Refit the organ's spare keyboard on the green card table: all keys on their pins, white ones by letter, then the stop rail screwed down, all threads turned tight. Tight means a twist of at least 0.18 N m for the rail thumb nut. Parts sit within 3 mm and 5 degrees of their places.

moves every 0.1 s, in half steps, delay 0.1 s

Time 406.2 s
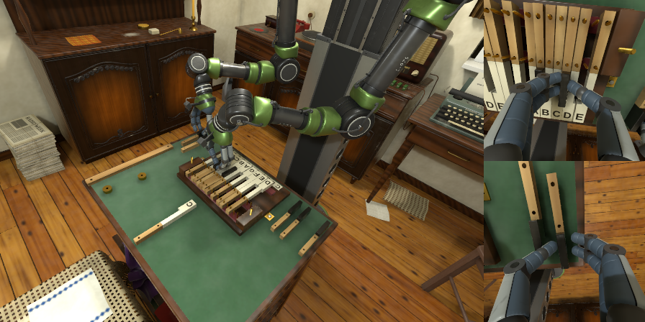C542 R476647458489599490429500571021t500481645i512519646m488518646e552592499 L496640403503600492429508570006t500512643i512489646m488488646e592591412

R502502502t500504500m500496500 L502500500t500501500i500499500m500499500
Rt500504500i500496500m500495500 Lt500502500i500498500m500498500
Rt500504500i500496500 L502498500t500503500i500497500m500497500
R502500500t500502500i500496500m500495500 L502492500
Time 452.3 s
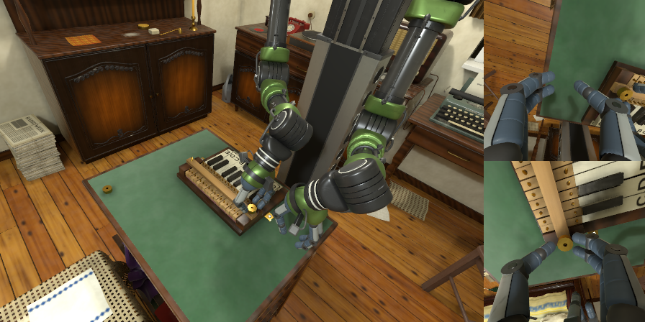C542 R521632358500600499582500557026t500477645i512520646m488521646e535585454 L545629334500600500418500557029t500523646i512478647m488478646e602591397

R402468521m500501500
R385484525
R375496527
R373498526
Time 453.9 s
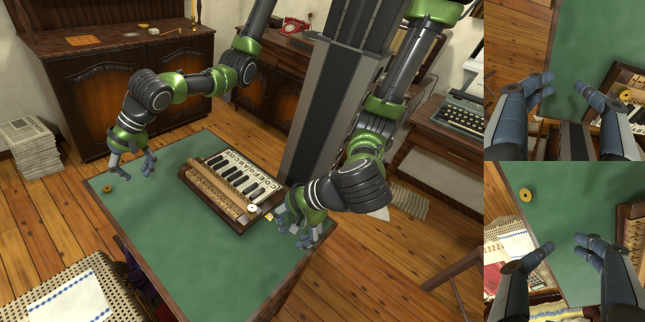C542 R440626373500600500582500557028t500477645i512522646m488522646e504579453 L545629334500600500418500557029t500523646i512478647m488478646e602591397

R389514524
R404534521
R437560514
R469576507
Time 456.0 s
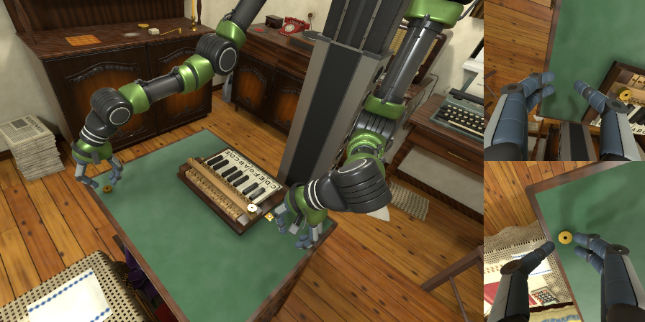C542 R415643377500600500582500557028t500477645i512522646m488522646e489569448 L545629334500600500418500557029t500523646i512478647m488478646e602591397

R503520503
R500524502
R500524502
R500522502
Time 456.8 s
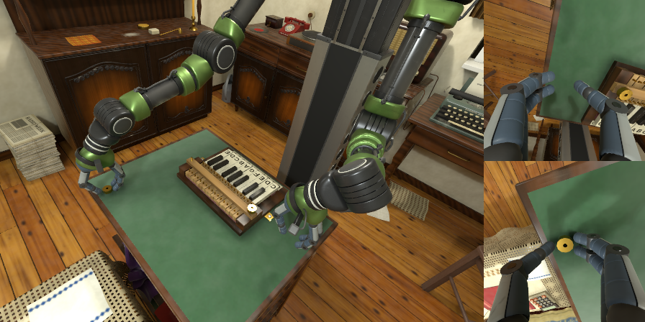C542 R415649377500600500582500557028t500477645i512522646m488522646e488566446 L545629334500600500418500557029t500523646i512478647m488478646e602591397

hold
R503500503t500504500i500497500m500497500 L489498515500486500500
Ri500496500m500496500 L474498530500470500500
R501502504t500504500 L451498556500448500500
Rt500504500i500496500m500496500 L432500574500430500500
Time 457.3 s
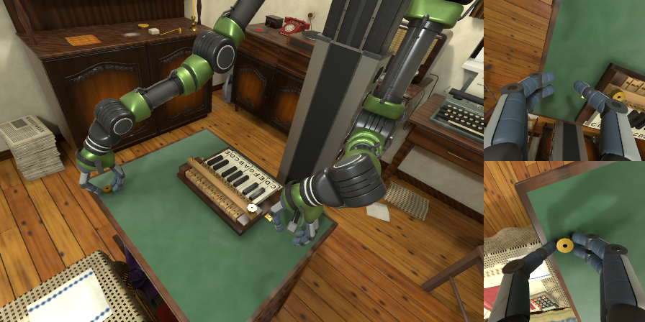C542 R415650377500600500582500557023t500480645i512520646m488520646e488566446 L542629336500600500412500548029t500523646i512478647m488478646e602591399

Rt500504500i500496500m500496500 L421500587500416500500
Rt500504500m500496500 L417498590498412502500
Rt500501500i500501500m500499500 L425498580498422502500
R504494501t500506498i500496499m500496499 L438498565499436504500
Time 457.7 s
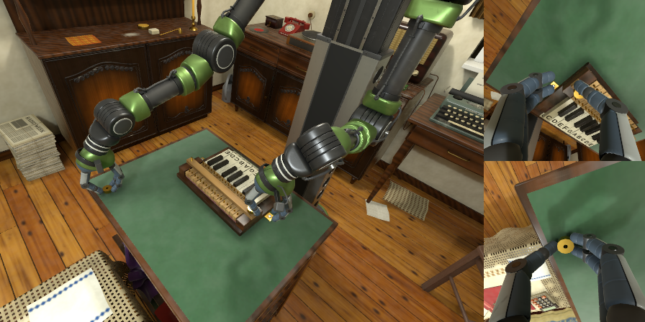C542 R415650377500600500582500557018t500482646i512517647m488517647e487566446 L528629351501600500400501501029t500523646i512478647m488478646e605593408

R507484503500498500500t500511495i500492497m500492497 L462500541500460502500
R516468507t500512495i500490497m500491497 L482502520500480502500
R534442517500496500500t500508496i500493497m500492497 L497504507
R559420528500494500500t500509497i500491497m500491497 L503504503
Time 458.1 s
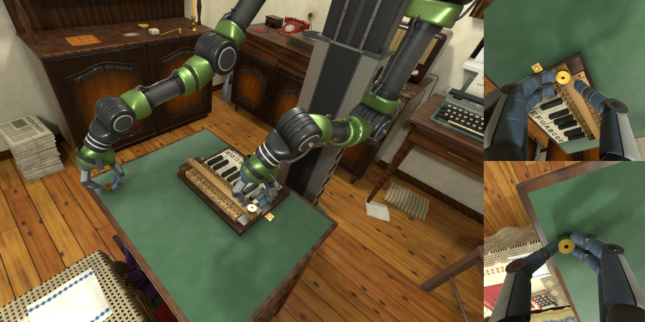C542 R417646378500600500581500558015t500484644i512517646m488517647e491571449 L521629357500600500403500477029t500523646i512478647m488478646e607593412

R580410538500492500500m500490497
R591416544500490500500t500511496i500490497m500489496
R594440547500490500500t500513495i500489496m500489496 L502500502
R596464547500490498500m500489496
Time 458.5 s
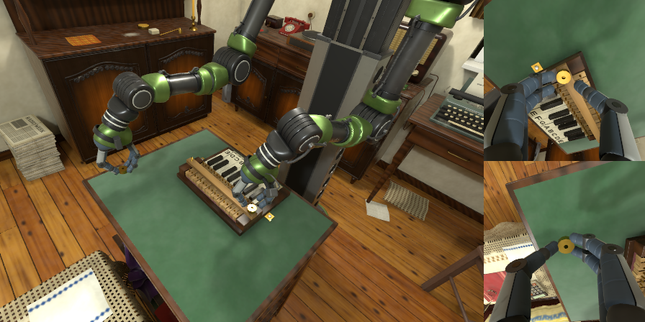C542 R430632384499600499579501562015t500484645i512516646m488516646e501580458 L522630358500600500403500477029t500523646i512478647m488478646e607593412

R596484547500490498500
R596494547502490498500
R596500547502490500500
R594500545502490500500
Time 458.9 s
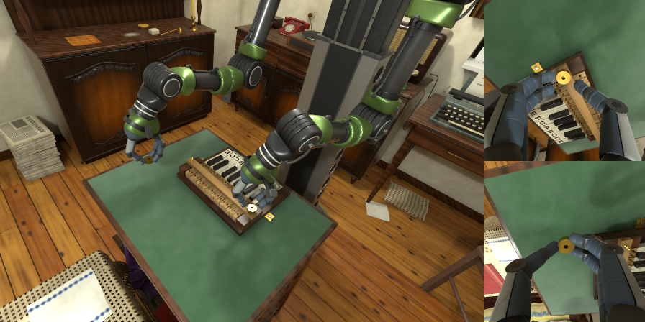C542 R446629392500600499575501566015t500484645i512516646m488516646e513588469 L522630358500600500403500477029t500523646i512478647m488478646e607593412

R594500545500490500500
R594498545500490498500
R591500544500492498500
R585500541500492498500
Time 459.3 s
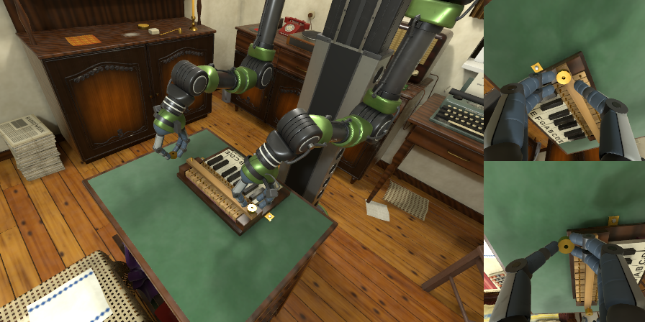C542 R465629401500600499570501571015t500484645i512516646m488516646e526593483 L522630358500600500403500477029t500523646i512478647m488478646e607593412

R566500533502494500500
R544500523
R523500511500498500500
R509504504
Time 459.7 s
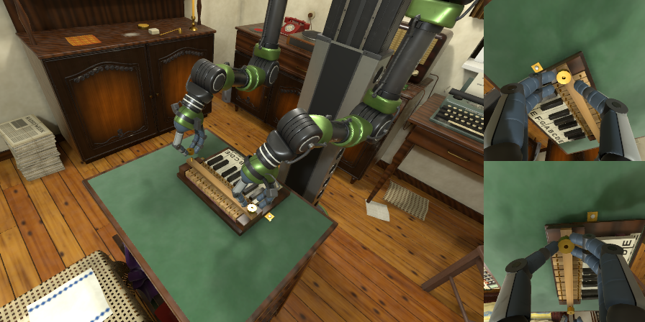C542 R474630405500600500568500573015t500484645i512516646m488516646e531593489 L522630358500600500403500477029t500523646i512478647m488478646e607593412

hold
R502504500
hold
hold
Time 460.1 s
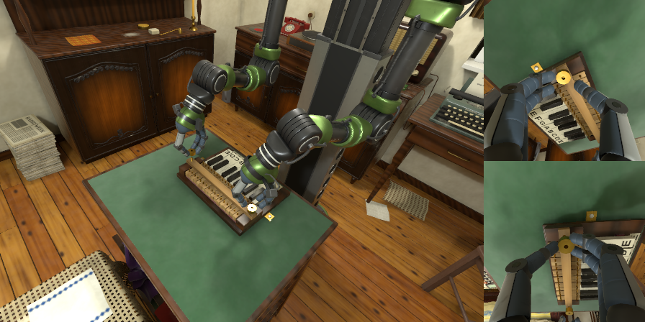C542 R474631405500600499568501573015t500484645i512516646m488516646e532594490 L522630358500600500403500477029t500523646i512478647m488478646e607593412

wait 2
R500500502
Re500492498 L500500500e500492500
Re500486500 Le500486500
Re500478502 Le502478502
Re500474502 L502500502e505474503
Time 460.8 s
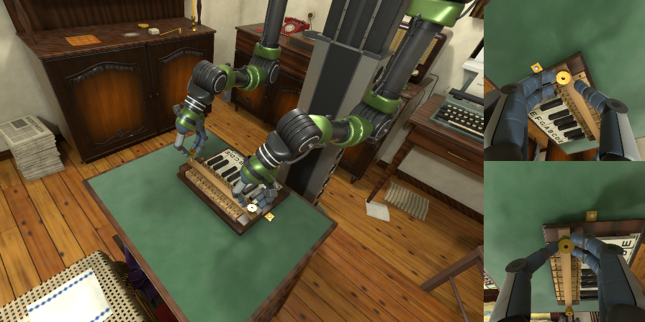C542 R474631405500600499568501573015t500484645i512516646m488516646e532593490 L521630358500600500403500477029t500523646i512478647m488478646e607592412

Re500470502 Le505470503
Re503464503 Le505466503
Rm500488495e503460503 Le505460503
Re503456503 Le505456503
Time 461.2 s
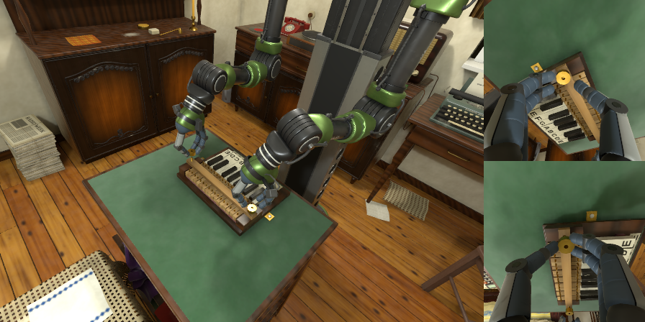C542 R474631405500600499568500573015t500484645i512516646m488516646e532588491 L522630358500600500403500477029t500523646i512478647m488478646e608587412

Re500452502 Le502452502
Re500450502 Le502450502
Re500448500 L500500502e502448502
Re500448498 Le500448500
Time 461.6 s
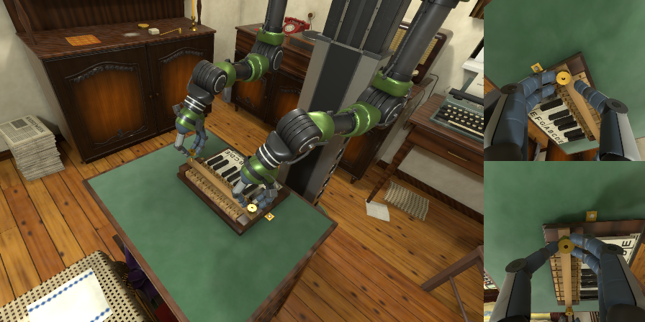C542 R474631405500600500568500573015t500484645i512516646m488516646e533579491 L522630358500600500403500477029t500523646i512478647m488478646e608579413

Re498448498 Le500448500
Re497448497 Le498448498
Re497448495 Le498448498
Re497448495 Le495448497
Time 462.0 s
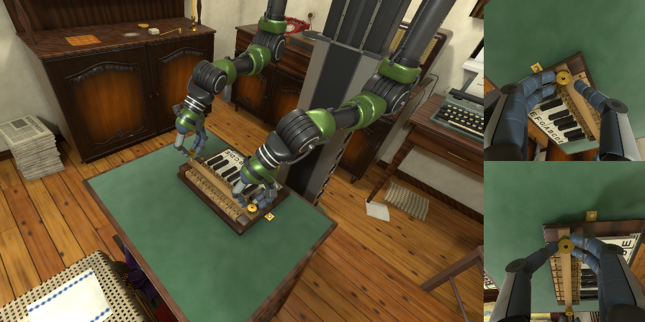C542 R474631405500600500568500573015t500484645i512516646m488516646e532568491 L522630358500600500403500477029t500523646i512478647m488478646e608568413

Re496448493 Le495448497
Re494448493 Le493448495
Re494448491 L502498502e493448495
Re494454491 Le493454495
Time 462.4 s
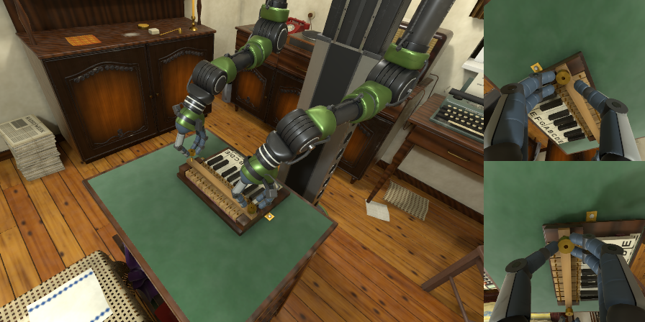C542 R474631405500600500568500573015t500484645i512516646m488516646e532559490 L521630358500600500403500477029t500523646i512478647m488478646e607559412

Re494460491 Le493460495
Re494468491 Le493468495
Re494474493 Le493474495
hold
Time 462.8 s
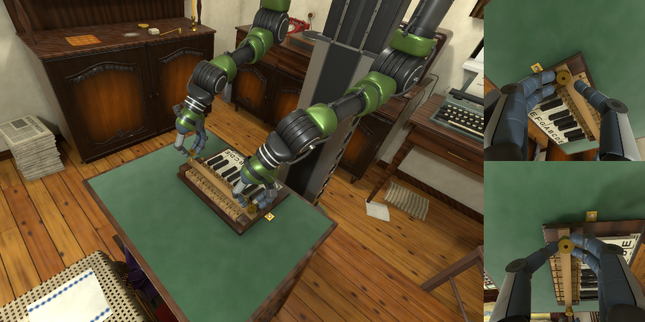C542 R474631405500600499568500573015t500484645i512516646m488516646e531553489 L522630358500600500403500477029t500523646i512478647m488478646e606552411

R500496502e497486495 Le495486497
hold
hold
R502498502
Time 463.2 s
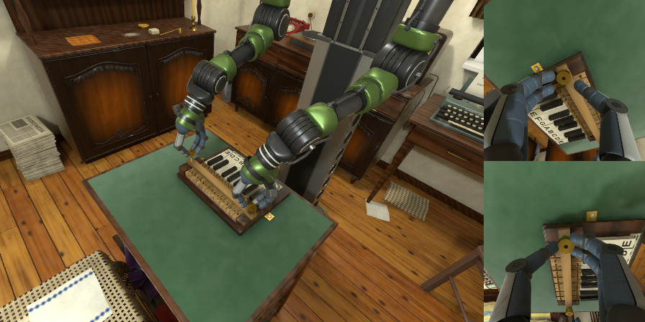C542 R474631405500600499568501573015t500484645i512516646m488516646e531551489 L522630358500600500403500477029t500523646i512478647m488478646e606551411

R502498502
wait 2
R502504500502500500500 L500504500
R502510500 L500510500
R502512498 L500514500
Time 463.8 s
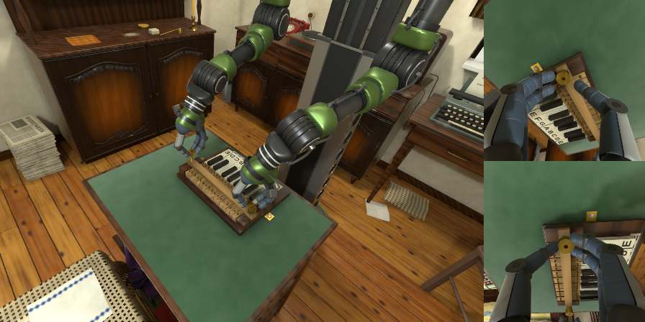C542 R474632405500600500568500573015t500484645i512516646m488516646e530551488 L521631357500600500403500477029t500523646i512478647m488478646e605551411

R500512500 L502514500
R500512500 L502512502
R500514502t500512496i500489496 L502514502
R502512502 L500512502
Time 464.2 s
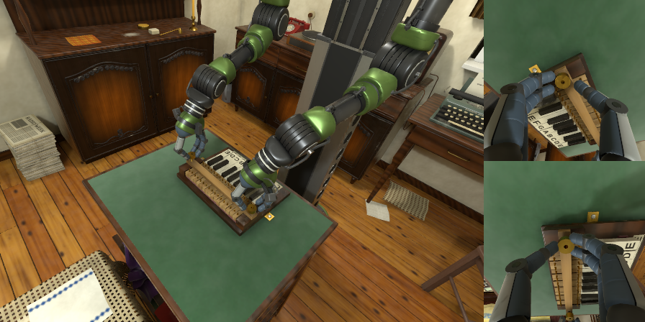C542 R474634405500600500568500573015t500484645i512516646m488516646e530551487 L522633357500600500403500477029t500523646i512478647m488478646e605551410

R502510502 L500510502
L500506502
R500502502
hold
